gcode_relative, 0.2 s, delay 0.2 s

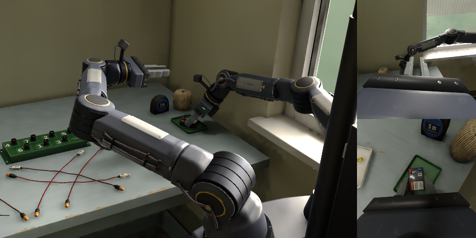R 775 -69 22, 40 41 -82, 71 -70 0, 39. L 633 108 284, 6 -99 -9, -99 -5 -16, 15. Camera -691 668 809, 82 -38 -43, -40 -91 6

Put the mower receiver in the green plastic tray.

T1 G91 G1 X-0.7 Y-0.1 Z1.2 A0.0 B0.0 C0.0 S48.7
